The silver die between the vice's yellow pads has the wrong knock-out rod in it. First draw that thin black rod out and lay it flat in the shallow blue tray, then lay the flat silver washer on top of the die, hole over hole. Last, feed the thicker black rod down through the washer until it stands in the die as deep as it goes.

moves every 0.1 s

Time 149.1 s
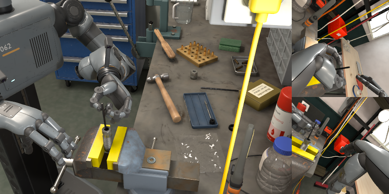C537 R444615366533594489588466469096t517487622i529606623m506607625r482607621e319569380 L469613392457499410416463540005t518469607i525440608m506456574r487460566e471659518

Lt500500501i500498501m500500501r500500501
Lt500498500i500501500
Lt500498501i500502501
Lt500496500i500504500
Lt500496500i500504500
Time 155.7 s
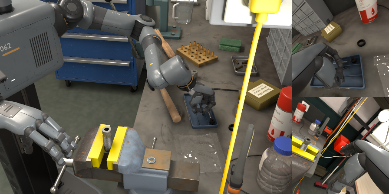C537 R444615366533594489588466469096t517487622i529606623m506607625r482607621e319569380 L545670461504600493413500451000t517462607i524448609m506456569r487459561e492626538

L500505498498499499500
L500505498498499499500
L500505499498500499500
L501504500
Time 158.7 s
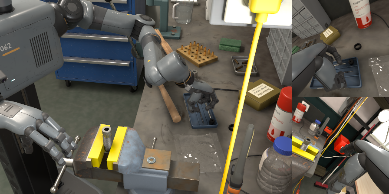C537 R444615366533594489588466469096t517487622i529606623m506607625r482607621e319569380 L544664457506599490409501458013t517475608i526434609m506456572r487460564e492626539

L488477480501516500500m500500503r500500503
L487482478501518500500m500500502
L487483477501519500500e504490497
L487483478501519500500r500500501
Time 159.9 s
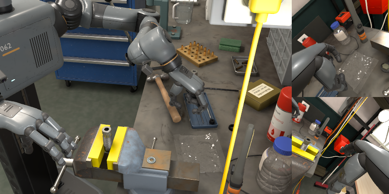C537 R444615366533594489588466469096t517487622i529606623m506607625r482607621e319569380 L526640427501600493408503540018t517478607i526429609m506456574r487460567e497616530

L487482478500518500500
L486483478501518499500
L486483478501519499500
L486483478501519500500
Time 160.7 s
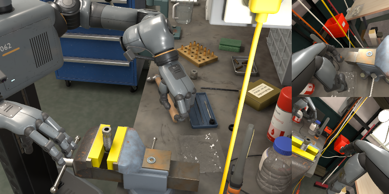C537 R444615366533594489588466469096t517487622i529606623m506607625r482607621e319569380 L513627407499600497444502583018t517478607i526429609m506456574r487460567e498610516

L485500475500518499500
L484503475501519500500
L484506475501519500500
L484508475500518500500
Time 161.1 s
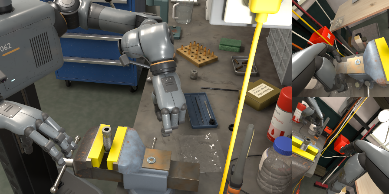C537 R444615366533594489588466469096t517487622i529606623m506607625r482607621e319569380 L506629396499600499471501596018t517478607i526429609m506456574r487460567e498610507

L485509475500517500500e496498479
L487513479501515499500
L490519484500512499500
L493520491500507500500
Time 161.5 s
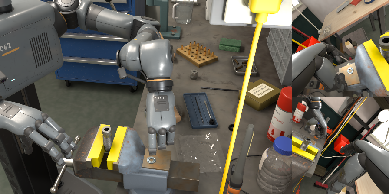C537 R444616366533594489588466469096t517487622i529606623m506607625r482607621e319568380 L501636387500600500491500600018t517478607i526429609m506456574r487460567e496611498

L497517497
L500511500
hold
L500501500
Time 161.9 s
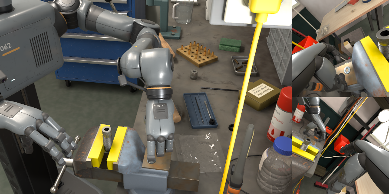C537 R444615366533594489588466469096t517487622i529606623m506607625r482607621e319568380 L501640387500600500492500600018t517478607i526429609m506456574r487460567e495613498

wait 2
L500501500
L500503499
L499504499
L499505498
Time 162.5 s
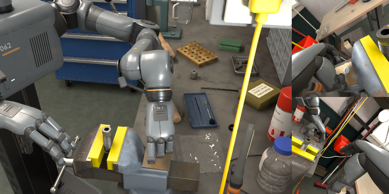C537 R444615366533594489588466469096t517487622i529606623m506607625r482607621e319568380 L501641386500600500492500600018t517478607i526429609m506456574r487460567e495614498

L499505498
L499505499
L500505500
L500505500
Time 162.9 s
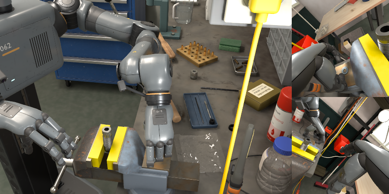C537 R444615366533594489588466469096t517487622i529606623m506607625r482607621e319568380 L500644386500600500492500600018t517478607i526429609m506456574r487460567e495615498

L500505500
L500505499
L500505499
L500504500
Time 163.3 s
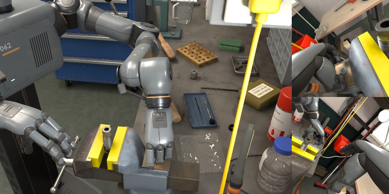C537 R444615366533594489588466469096t517487622i529606623m506607625r482607621e319568380 L500646385500600500492500600018t517478607i526429609m506456574r487460567e494616497

L500504501
L500505501
L500505500
L500504500
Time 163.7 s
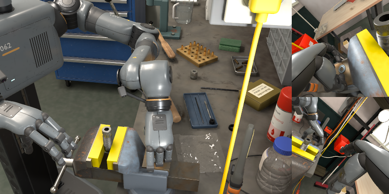C537 R444615366533594489588466469096t517487622i529606623m506607625r482607621e319568380 L500648385500600500492500600018t517478607i526429609m506456574r487460567e494617498

L500504500
L500505500
L500499500
L500499501i500500501
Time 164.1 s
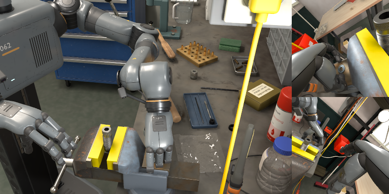C537 R444615366533594489588465469096t517487622i529606623m506607625r482607621e319568380 L500648385500600500492500600018t517478607i526429609m506456574r487460567e494617498

hold
hold
hold
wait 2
L501501499
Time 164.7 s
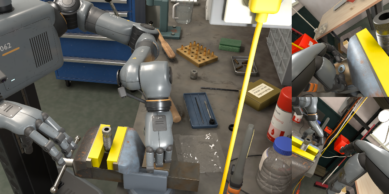C537 R444615366533594489588466469096t517487622i529606623m506607625r482607621e319568380 L500648385500600500492500600018t517478607i526430609m506456574r487460567e494617498

L501501498t500496500i499504500
L501501499t500495500i499505500
Li499505500
Li499505500
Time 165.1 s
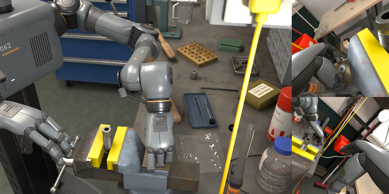C537 R444615366533594489588466469096t517487622i529606623m506607625r482607621e319568380 L501648385500600500492500600012t517474607i526435609m506456574r487460567e494617497

Lt500498500i499505500
Lt500498500i499505500
Lt500497500i499505500
Lt500501500i500501500
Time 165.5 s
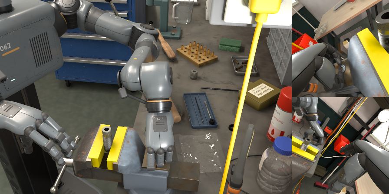C537 R444615366533594489588466469096t517487622i529606623m506607625r482607621e319568380 L501648385500600500492500600008t517472608i525439609m506456574r487460567e494617497

Lt501498499i500502499m500500498r500500498
Lt501497498i500502498m500500497r500500497
L500501500t501495498i500504498m500500497
Lt501496499m500500497r500500497
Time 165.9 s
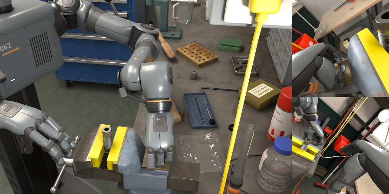C537 R444615366533594489588466469096t517487622i529606623m506607625r482607621e319568380 L501648385500600500492500600008t517472607i525439609m506456572r487460564e494617497

L500502500m500500497r500500497
Lm500500497r500500497
hold
Lm500500497r500499497
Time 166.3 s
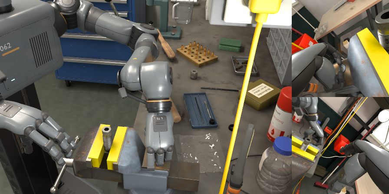C537 R444615366533594489588466469096t517487622i529606623m506607625r482607621e319568380 L501648385500600500492500600008t517472608i525439609m506456568r487460561e494617497

hold
hold
L500497500
L500493500
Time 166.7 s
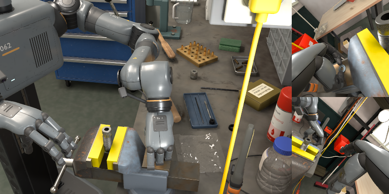C537 R444615366533594489588466469096t517487622i529606623m506607625r482607621e319568380 L501648385500600500492500600008t517472608i525439609m506456566r487459558e494617497

L500490499
L499489500
L497486501
L496481501
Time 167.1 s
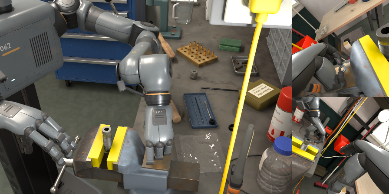C537 R444615366533594489588466469096t517487622i529606623m506607625r482607621e319568380 L500642385500600500492500600008t517472608i525439609m506456566r487459558e494615497

L495473501
L493466502
L489460503500501500500
L483458504
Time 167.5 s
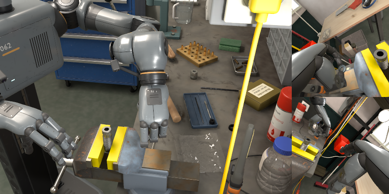C537 R444615366533594489588466469096t517487622i529606623m506607625r482607621e319568380 L496626386500600500492500600008t517472608i525439609m506456566r487459558e495609496

L471471507
L462486509
L463496509e501499503
L469500507e501499503
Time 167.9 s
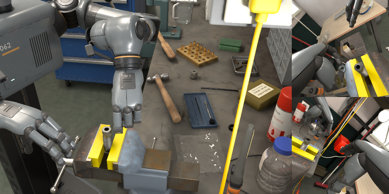C537 R444615366533594489588466469096t517487622i529606623m506607625r482607621e319568380 L481621389500600500492500600008t517472608i525439609m506456566r487459558e496606496

L478504505
L485505503
L492503502
L498501501
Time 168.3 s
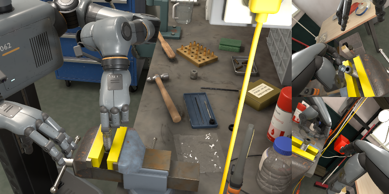C537 R444615366533594489588466469096t517487622i529606623m506607625r482607621e319568380 L475622391500600500492500600008t517472608i525439609m506456566r487459558e496607497

hold
hold
L500500500
L498501500
L496502500
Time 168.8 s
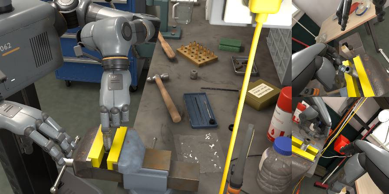C537 R444615366533594489588466469096t517487622i529606623m506607625r482607621e319568380 L475622391500600500492500600008t517472608i525439609m506456566r487459558e496607497

L495503500
L496504500
L497504500
L499505500
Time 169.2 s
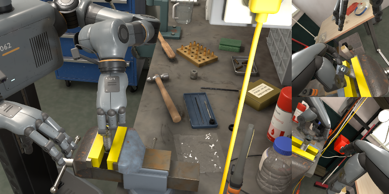C537 R444615366533594489588466469096t517487622i529606623m506607625r482607621e319568380 L473624391500600500492500600008t517472608i525439609m506456566r487459558e495608496

L500504500
L500503500
L500502500
L500502500
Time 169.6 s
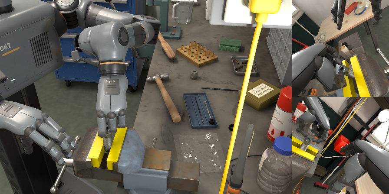C537 R444615366533594489588466469096t517487622i529606623m506607625r482607621e319568380 L473625391500600500492500600008t517472608i525439609m506456566r487459558e495609497

L500502500
L500502501
L500500500
hold
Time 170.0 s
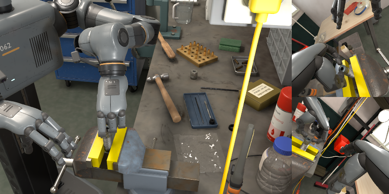C537 R444615366533594489588466469096t517487622i529606623m506607625r482607621e319568380 L473626391500600500492500600008t517472608i525439609m506456566r487459558e495609497

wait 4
L500500501
Lt500497499i500503499m500500499r500499500
L500500501t500499500i500501500m500500499
Lt500501500i500499500m500500501r500501500
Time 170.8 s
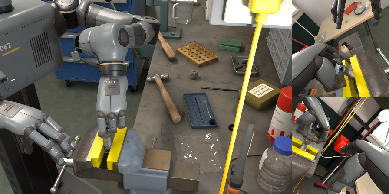C537 R444615366533594489588466469096t517487622i529606623m506607625r482607621e319568380 L473626391500600500492500600008t517472608i525439609m506456565r487458558e495609497

Lt500502500i500498500m500500501r500501500
Lt500503500i500497500
Lt500504500i500494500m500500503r500500503
Lt500502500m500500506r500501506
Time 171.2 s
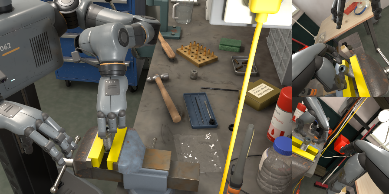C537 R444615366533594489588466469096t517487622i529606623m506607625r482607621e319568380 L473626391500600500492500600014t517476608i526434609m506456568r487459560e495609497

Lm500500506
Lm500500505r500500505
Lr500500503
Lm500500502
hold
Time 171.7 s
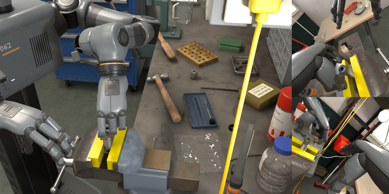C537 R444615366533594489588466469096t517487622i529606623m506607625r482607621e319568380 L473626391500600500492500600015t517476608i526432609m506456574r487460566e495609497

hold
L501490502
L504483506500499500500t500497500i500503500
L513487517t500498499i500502499
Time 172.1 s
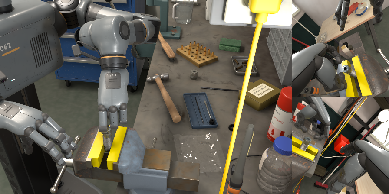C537 R444615366533594489588466469096t517487622i529606623m506607625r482607621e319568380 L474621393500600500492500600013t517474608i526434609m506456575r487460566e496608497

L522496528500499500500t501496499i500504499m500500498r500500498
L529502537500498500500t500497500i500502500m500500501r500500501
L532505541500498500500t500499500i500502500m500500499r500499500
L533506542500498500500m500500501r500500501
